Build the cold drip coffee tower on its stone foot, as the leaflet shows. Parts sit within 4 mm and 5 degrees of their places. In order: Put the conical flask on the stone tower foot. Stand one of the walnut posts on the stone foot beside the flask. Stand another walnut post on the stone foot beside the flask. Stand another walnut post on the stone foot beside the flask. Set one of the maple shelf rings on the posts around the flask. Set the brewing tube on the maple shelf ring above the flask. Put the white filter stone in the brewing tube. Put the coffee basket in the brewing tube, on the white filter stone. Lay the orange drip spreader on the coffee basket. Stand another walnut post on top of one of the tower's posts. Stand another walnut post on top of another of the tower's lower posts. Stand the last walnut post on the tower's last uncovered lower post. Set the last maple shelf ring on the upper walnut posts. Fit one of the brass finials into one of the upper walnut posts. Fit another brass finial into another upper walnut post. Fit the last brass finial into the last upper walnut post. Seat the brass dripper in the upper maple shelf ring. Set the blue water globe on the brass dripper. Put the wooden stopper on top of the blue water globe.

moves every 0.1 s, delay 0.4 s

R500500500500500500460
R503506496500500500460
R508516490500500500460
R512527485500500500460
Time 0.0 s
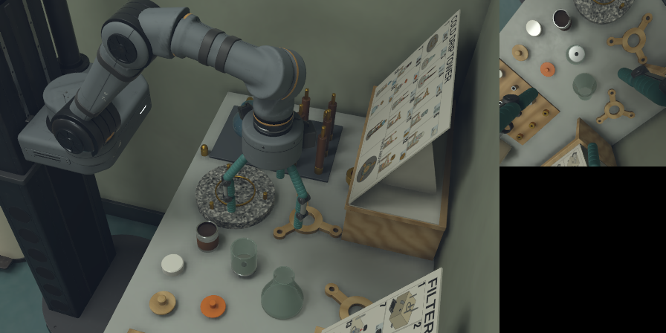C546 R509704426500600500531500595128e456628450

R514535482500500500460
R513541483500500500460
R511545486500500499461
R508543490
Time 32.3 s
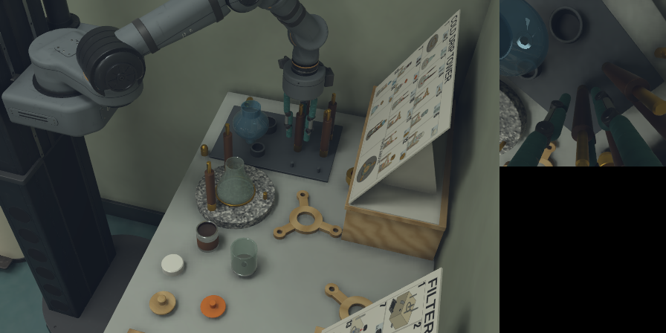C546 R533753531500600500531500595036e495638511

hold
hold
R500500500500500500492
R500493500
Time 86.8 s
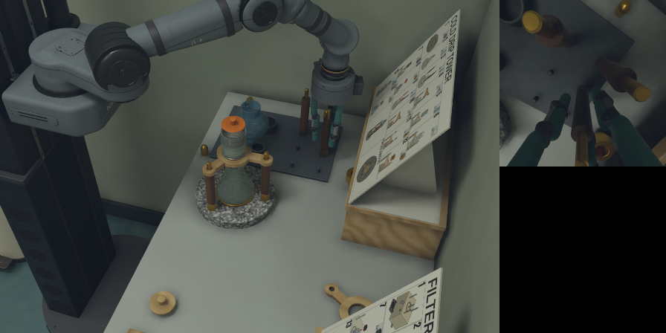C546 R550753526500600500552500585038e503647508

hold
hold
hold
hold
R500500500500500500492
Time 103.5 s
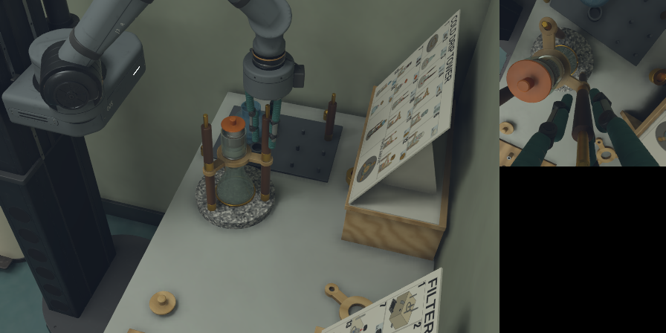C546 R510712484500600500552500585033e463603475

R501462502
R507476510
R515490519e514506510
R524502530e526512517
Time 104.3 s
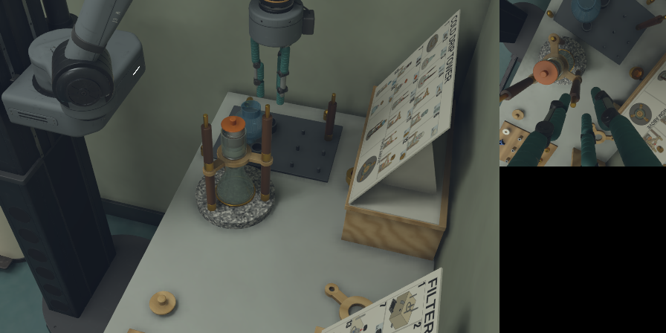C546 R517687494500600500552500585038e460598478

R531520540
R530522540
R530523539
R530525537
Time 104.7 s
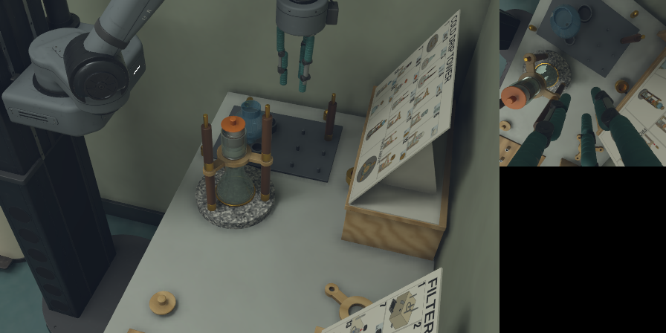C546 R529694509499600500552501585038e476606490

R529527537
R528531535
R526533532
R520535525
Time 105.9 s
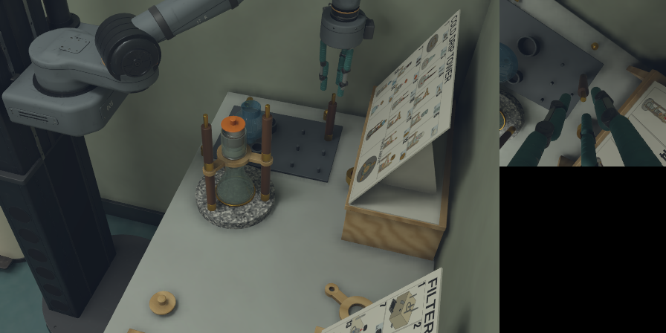C546 R554725541500600500552500585038e502635517

R500519500e501513499
R501527499e503519499
R501530499
R501531500
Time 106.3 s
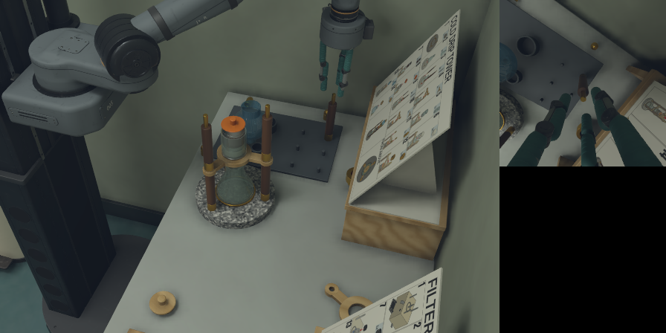C546 R554726541500600500552500585038e502636517

R501531501
R501530500
R500529500
R500524500
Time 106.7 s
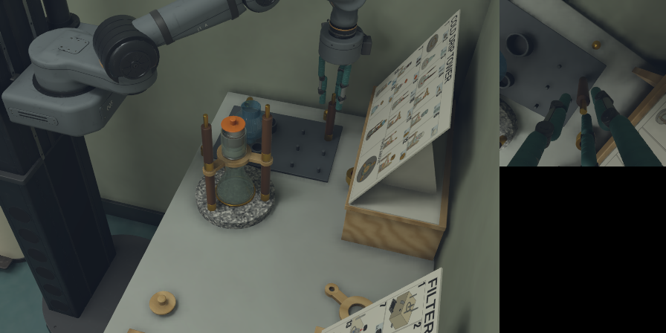C546 R554738541500600500552500585038e504644518

R500517500
R500508500
R500502500
hold
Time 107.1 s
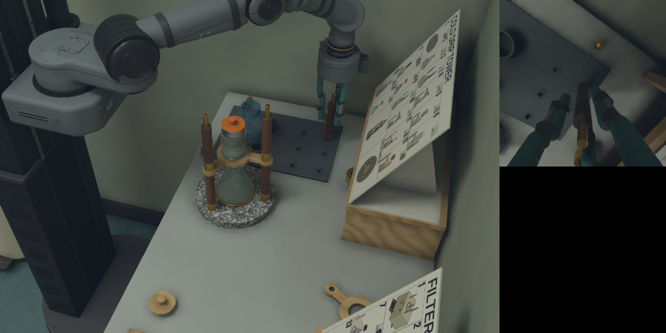C546 R554751541500600500552500585038e506652519

hold
R500500500500500500477
hold
hold
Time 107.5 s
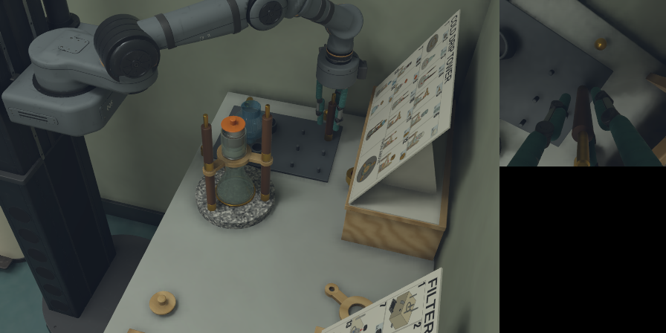C546 R554753541500600500552500585038e506653519

hold
hold
hold
hold
R500500500500500500492
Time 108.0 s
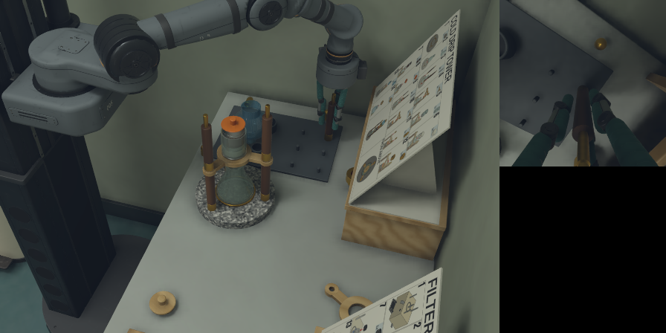C546 R554753541500600500552500585022e506653519

R500498500
R500485500
R499470499
R491460495
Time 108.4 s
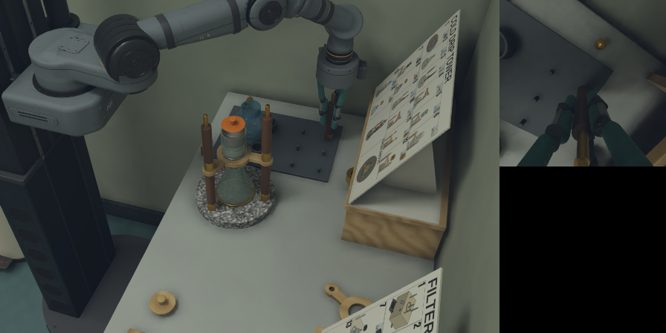C546 R554753541500600500552500585021e506653519

R482457491
R471458486e475463481
R464462482e470462478
R459466479
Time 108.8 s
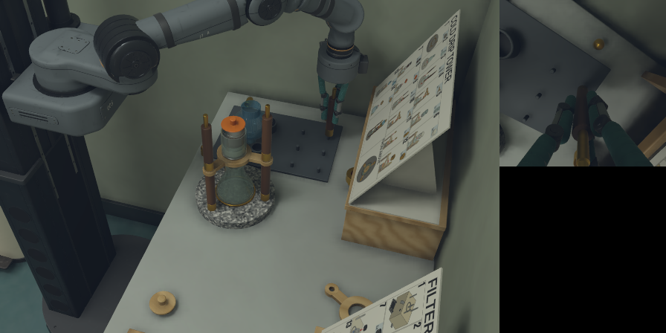C546 R553742540501600500552500585020e503645517

R457469478
R456472478
R455474478
R454476477
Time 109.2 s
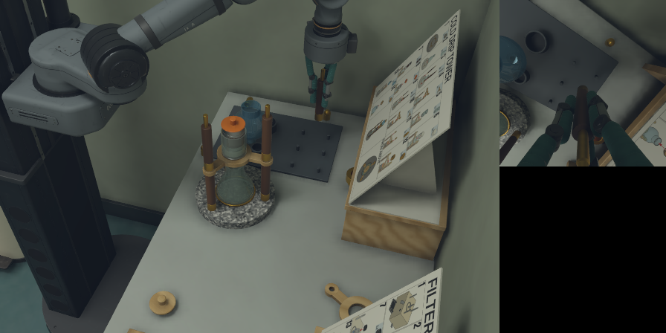C546 R541727535502600500552499585020e490627507

R453477477
R453479476
R453481476
R452483476
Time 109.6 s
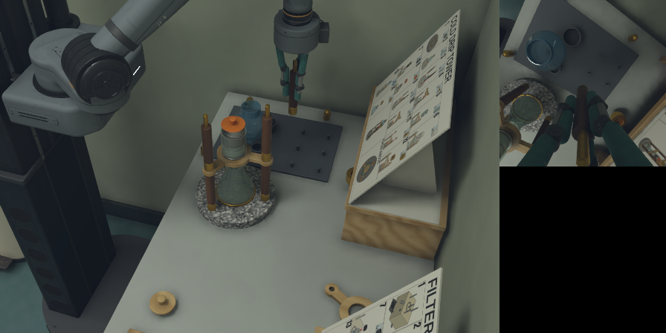C546 R520714524502600500552499585020e473612497

R453487477
R462495481
R473503486
R486508493
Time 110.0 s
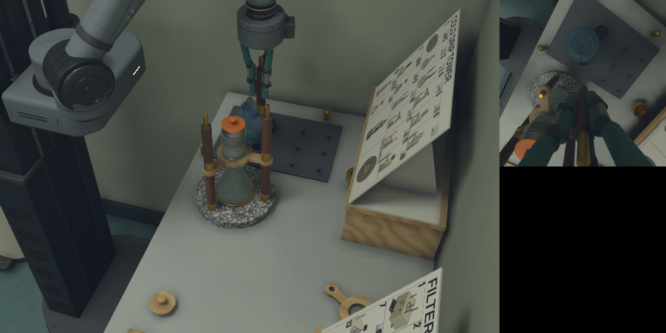C546 R502706515502600500552499585020e455601488

R496508498
R499505500
hold
hold
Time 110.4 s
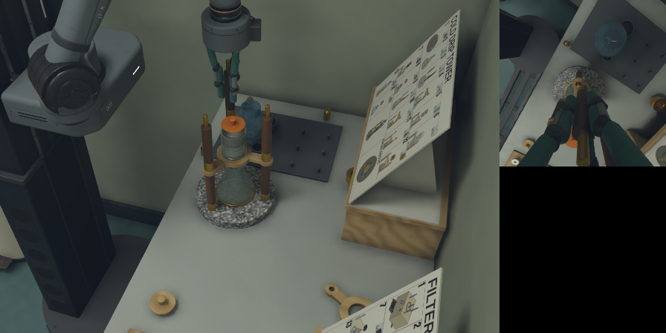C546 R487705508501600500552500585020e446597483

hold
R501501500
R501503500501500500500
R501505500
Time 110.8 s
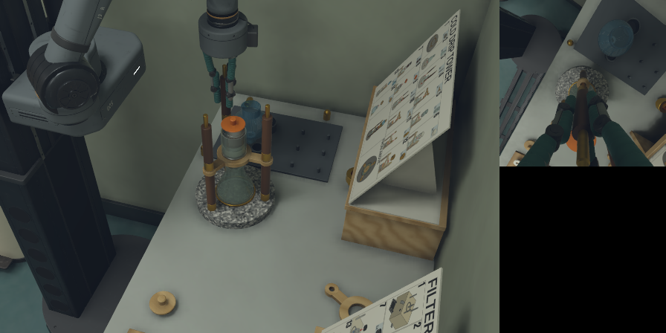C546 R487707508500600500552500585020e446598483

R500506500501500500500
R500506500
R500505500
R500505500
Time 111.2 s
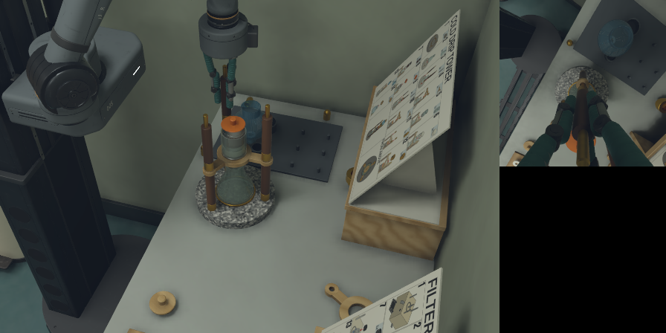C546 R487708508500600501552499585020e447598483

R500505501
R500505500
R500506500
R500506500
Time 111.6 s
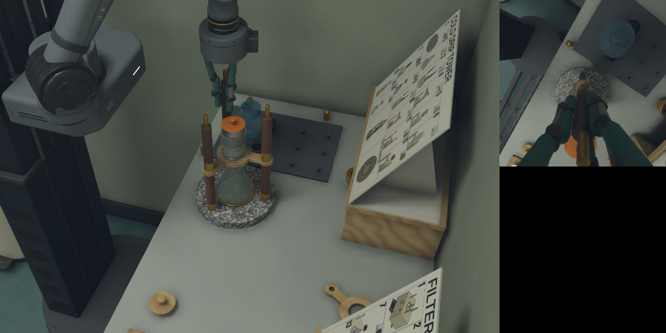C546 R487710508500600501552499585020e448599484

R500505500
R500505500
hold
hold
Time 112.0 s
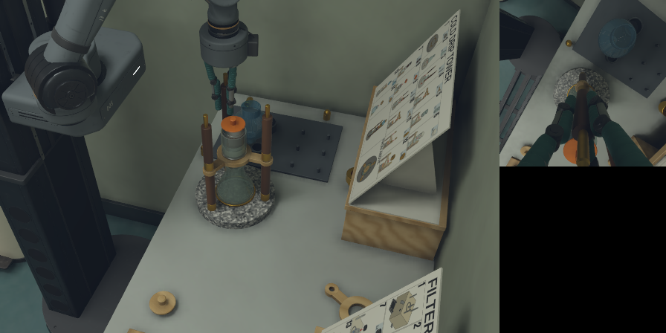C546 R487713508500600501552499585020e449600485

hold
R499500500500500500511
Re497503500
R500500500
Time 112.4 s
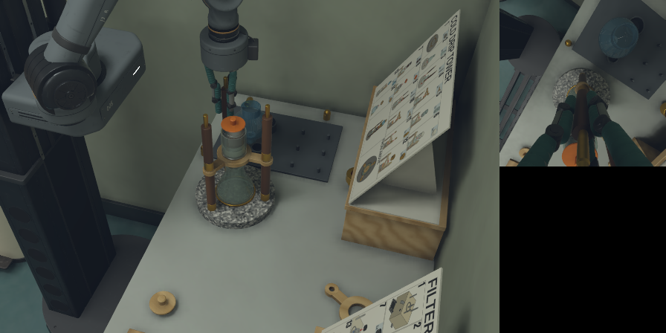C546 R487714508500600501552499585020e450601485

hold
hold
hold
hold
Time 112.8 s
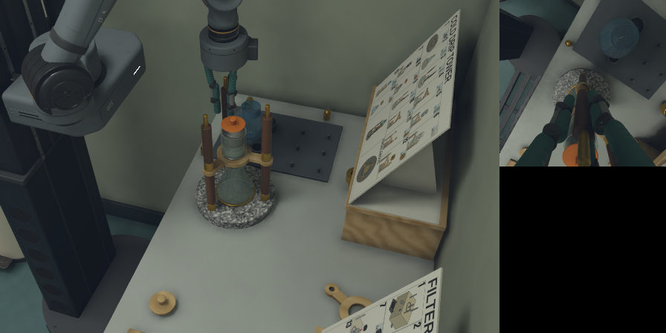C546 R487714508500600501552499585032e449601485

hold
R500486500500500500514
R500470500
R500457499
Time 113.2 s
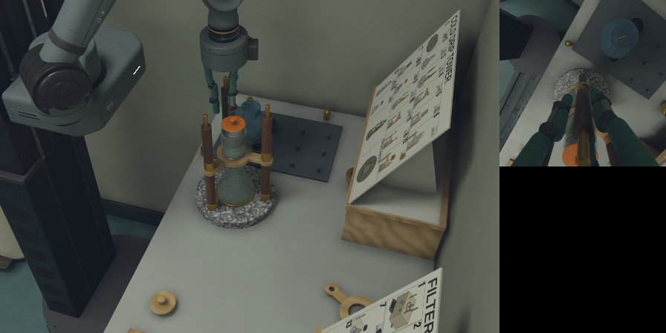C546 R487715508500600501552499585032e449601485

R500451499
R500452499
R502457497
R509466487499502501500
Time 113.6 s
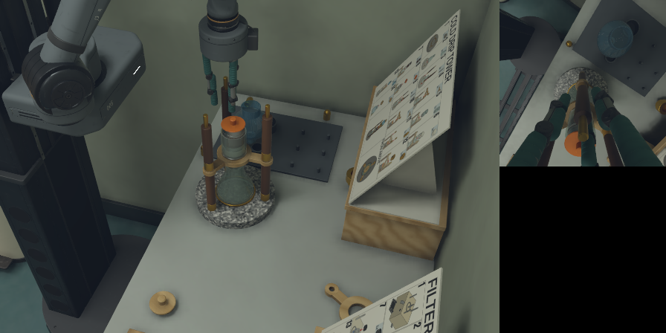C546 R487703508501600502552498585046e444597482

R517474474499504501500
R524483464500506501500
R529490457500507500500
R530496455499508500500
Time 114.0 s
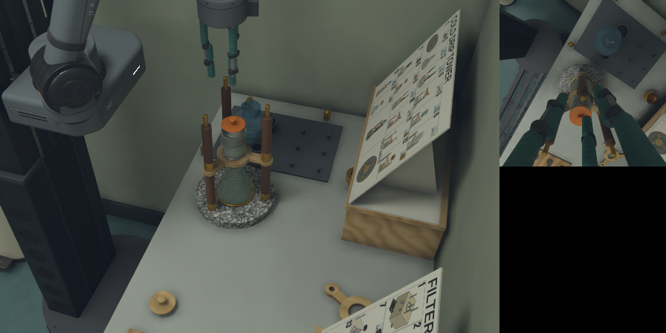C546 R489685505501600502553498585046e439592477

R530501455499508500500
R531505455499509500500
R530508455499509500500
R530511456499509499500
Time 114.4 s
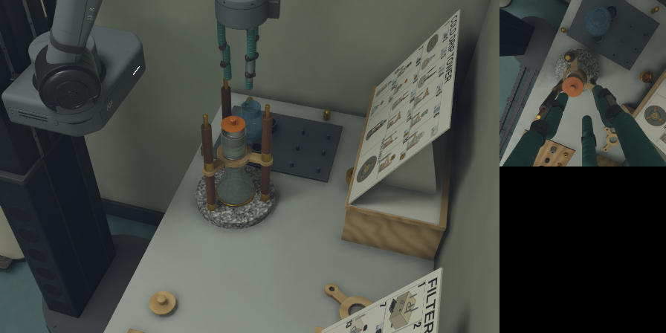C546 R500679488500600502561498579046e444593472

R529514457499510499500
R529518458499511499500e527520483
R529521459499511499500e527523482
R528525459498511499500
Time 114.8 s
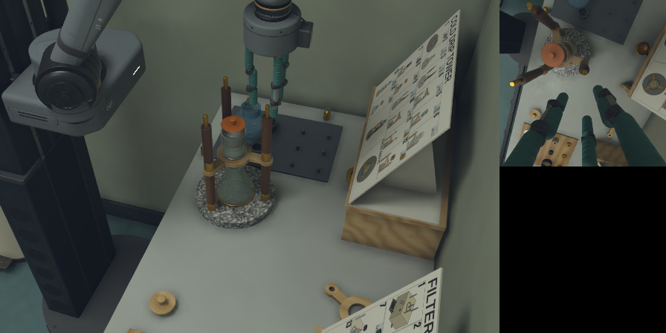C546 R513682469499600502571499570046e455598466

R526527462499510499500
R525531464499510499500
R524535466499511499500
R523538468499511499500
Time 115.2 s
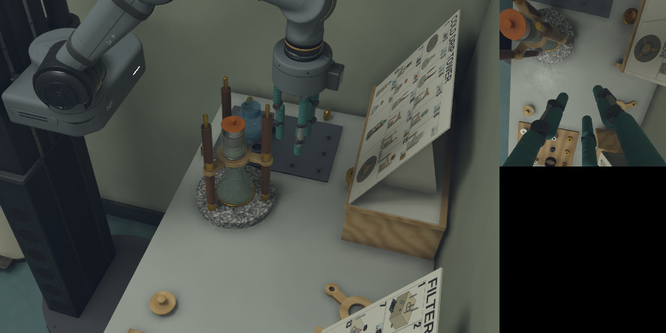C546 R526693449499600501583500556046e468607459

R521541471499510499500
R518544475499509498500
R516547478499509498500
R514549481498509499500
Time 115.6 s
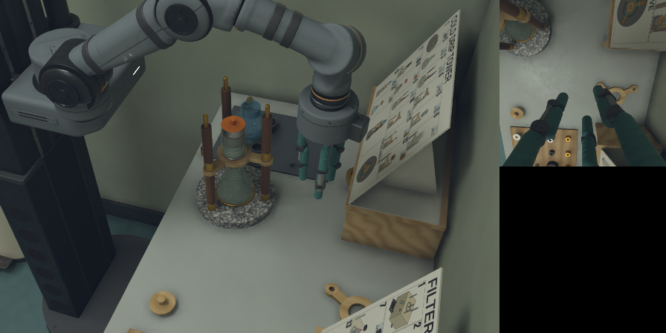C546 R535706436499600501590501544046e480620451

R512551486499508499500e512539492
R510552490499507498500e509539493
R507552492499507498500e507538495
R505548495499506499500
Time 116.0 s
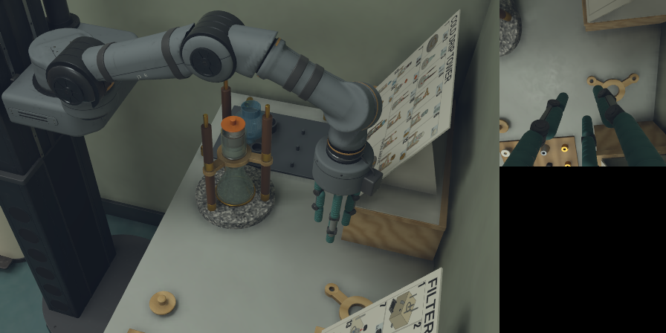C546 R542729425499600501595501530046e489635445

R503542498499504499500
R502527500499502499500
R501513500
hold
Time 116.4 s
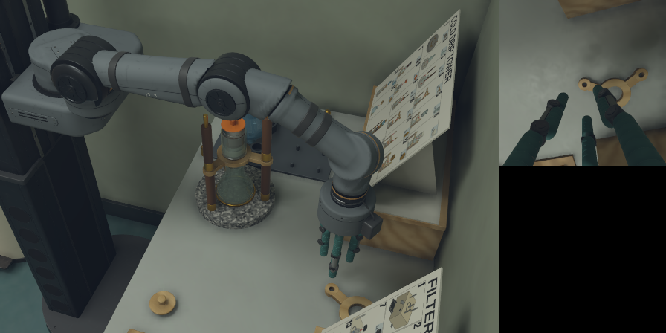C546 R544750422499600500598501520046e494652443

hold
hold
hold
R500508500
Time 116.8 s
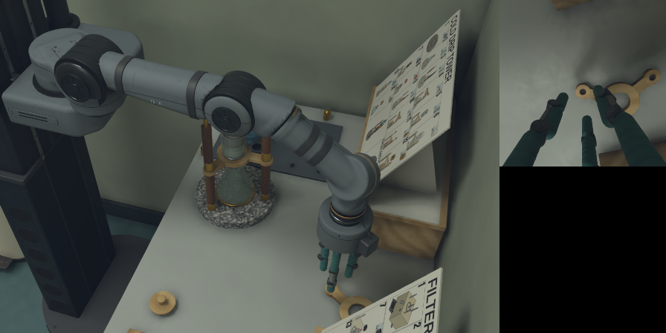C546 R544755422500600500598500519046e495658443

R499517500
R500524501
R501524501
R500521501
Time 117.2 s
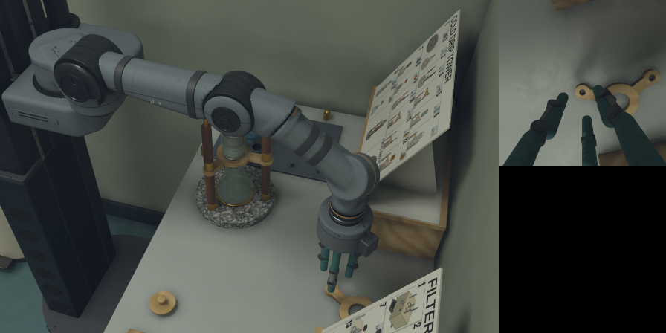C546 R544756422500600500598500520046e495658443

R500514499
R500507500
hold
R500501500
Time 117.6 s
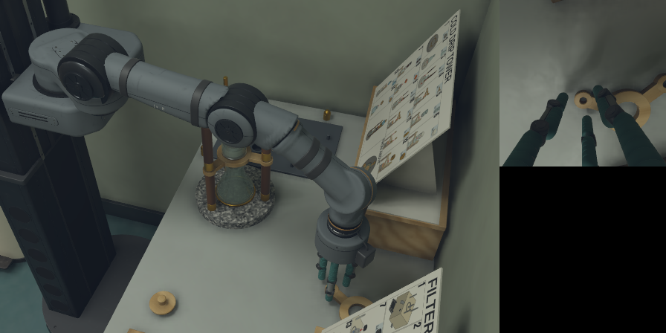C546 R544767422500600500598500520046e496666443

hold
hold
R500500500500500500477
hold
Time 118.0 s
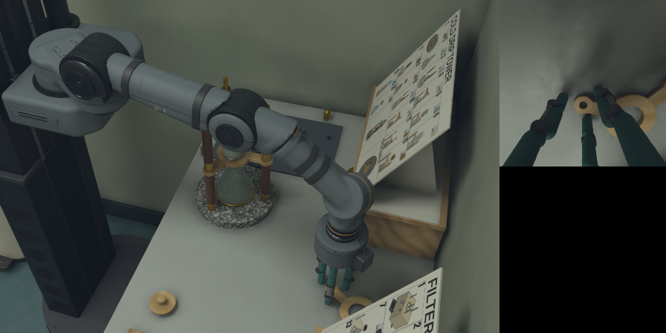C546 R544768422500600500598500520046e496667444

hold
hold
hold
hold
hold
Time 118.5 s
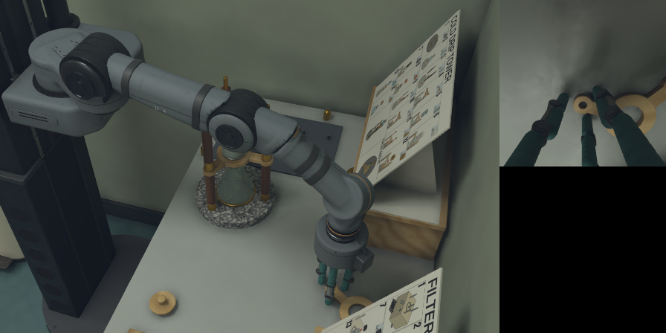C546 R544768422500600500598500520037e496667444

R500500500500500500493
R500497500
R500485500
R500470500500501500504
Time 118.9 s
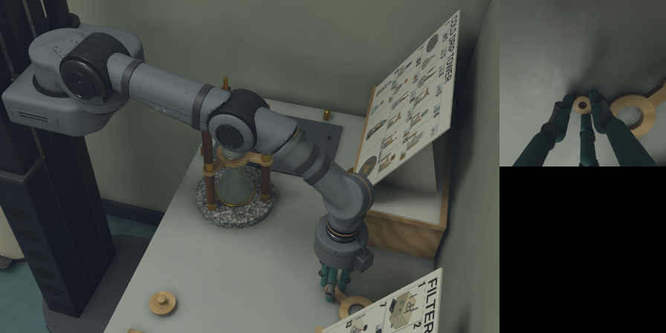C546 R544768422500600500598500520028e496667444

R498456502500502500500
R496449505501503500500e490463499
R495446507501504501500e490462502
R493446509501505501500e489460504
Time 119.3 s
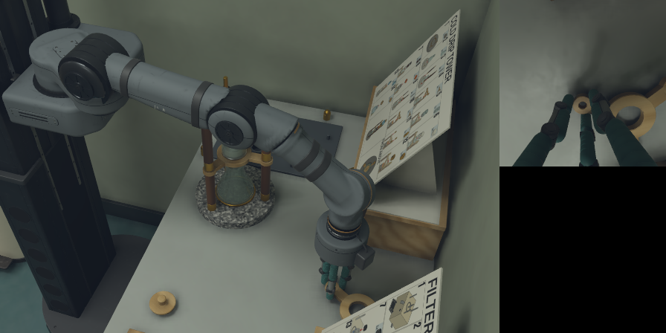C546 R544762422500600499598500519028e495662443

R491448514500505501500
R489449517500505501500
R487450520500505501500
R485452522501505501500
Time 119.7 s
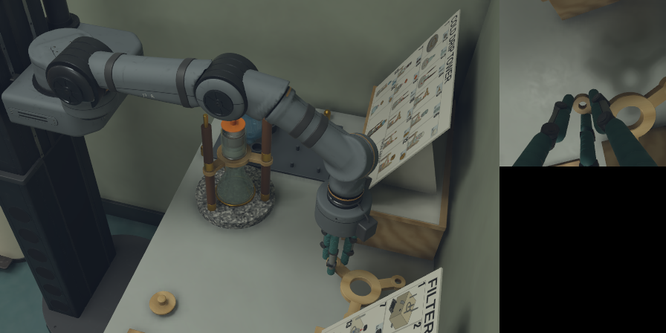C546 R542739424501600500599499513028e490644444

R482455526501506501500
R481457529500506501500
R479460532500506501500
R477463534501506501500
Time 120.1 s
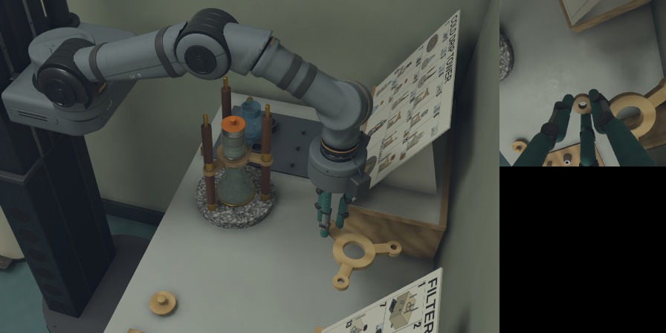C546 R536715434501600500600499505028e482626449

R476466536501506501500
R474469538501506502500e474478518
R473473540500507502500e473483518
R473476541500506501500e474482518
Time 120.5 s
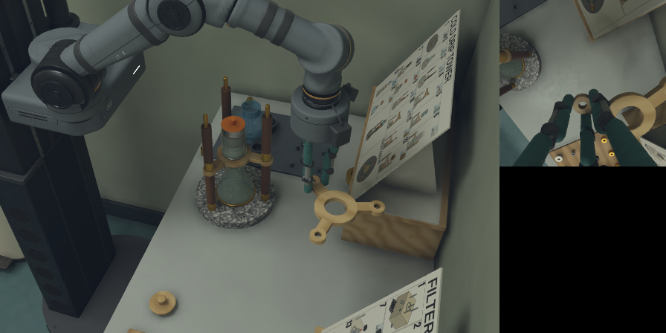C546 R528700446501600499600499497028e471612456

R472479543501506501500
R471482544501506501500
R471485545500506501500
R470488546500505501500
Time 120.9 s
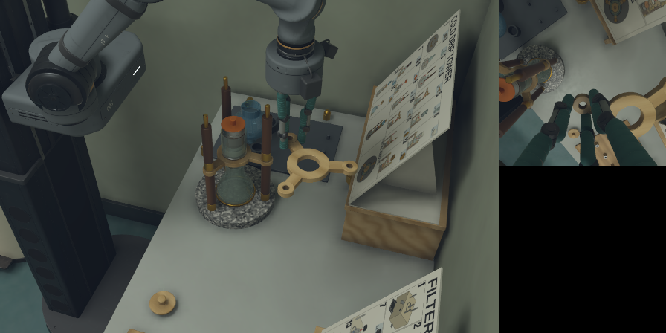C546 R517688463501600499599499487028e459602464

R470491546501505501500
R470494545501504501500
R470498545501504501500
R471502544500504501500
